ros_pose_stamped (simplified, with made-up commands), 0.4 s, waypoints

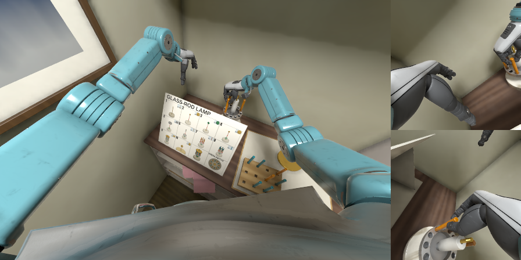R 600 -257 219, 2 1 -100, 84 55 2, 1, tips 16 35 124, 16 57 126, 7 45 63. L 656 -57 355, 10 -11 -99, -80 58 -15, 96, tips 15 12 123, 21 -106 124, 4 -106 125. Base. Camera 99 -10 701, 57 -8 -82, -14 -99 0
right_pose: {position: {x: 0.6002, y: -0.2567, z: 0.2191}, orientation: {x: 0.477, y: 0.879, z: 0.011, w: 0.005}}
right_gripper: {position: 0.0013}
right_thumb: {thumb_x: 0.0164, thumb_y: 0.0347, thumb_z: 0.1240}
right_index: {index_x: 0.0159, index_y: 0.0571, index_z: 0.1256}
right_middle: {middle_x: 0.0066, middle_y: 0.0449, middle_z: 0.0633}
left_pose: {position: {x: 0.6557, y: -0.0571, z: 0.3554}, orientation: {x: -0.452, y: 0.889, z: -0.073, w: 0.021}}
left_gripper: {position: 0.0960}
left_thumb: {thumb_x: 0.0152, thumb_y: 0.0120, thumb_z: 0.1231}
left_index: {index_x: 0.0212, index_y: -0.1057, index_z: 0.1242}
left_middle: {middle_x: 0.0041, middle_y: -0.1062, middle_z: 0.1253}
base: {forward: 0.0000, left: 0.0000, turn_left: 0.000}

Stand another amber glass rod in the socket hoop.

right_pose: {position: {x: 0.6003, y: -0.2566, z: 0.2086}, orientation: {x: 0.477, y: 0.879, z: 0.011, w: 0.005}}
right_gripper: {position: 0.0004}
right_thumb: {thumb_x: 0.0176, thumb_y: 0.0412, thumb_z: 0.1221}
right_index: {index_x: 0.0169, index_y: 0.0504, index_z: 0.1235}
right_middle: {middle_x: 0.0065, middle_y: 0.0450, middle_z: 0.0639}
left_pose: {position: {x: 0.6555, y: -0.0573, z: 0.3555}, orientation: {x: -0.452, y: 0.889, z: -0.073, w: 0.021}}
base: {forward: 0.0000, left: 0.0001, turn_left: 0.000}
